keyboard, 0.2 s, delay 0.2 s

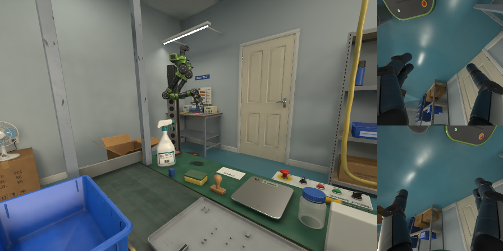R 130 160 1904, 25 97 3, -14 0 99, 126, tips 0 -75 146, 12 74 147, -12 74 147. L 207 160 2457, 24 97 -11, 40 0 91, 107, tips 0 63 145, 12 -62 147, -12 -61 147. Base. Camera 1139, -1 18 98, 100 3 0

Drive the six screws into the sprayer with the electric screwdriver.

B 60 0 -3.7
